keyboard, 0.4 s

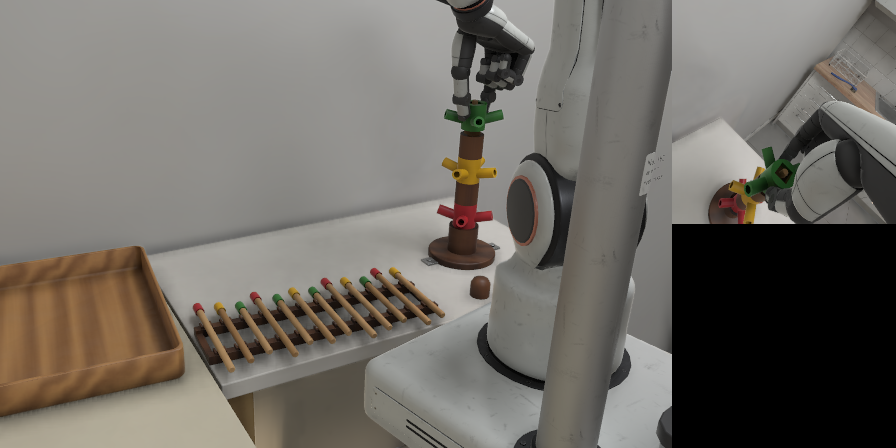R 249 326 1268, -4 100 6, 72 -1 69, 21, tips 21 36 176, 21 93 178, 9 64 89, -14 60 80, -31 59 72. Base. Camera 617, 1 40 92, 100 -2 0

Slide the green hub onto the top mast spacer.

> f9 thumb -2 -21 5 index -3 22 6
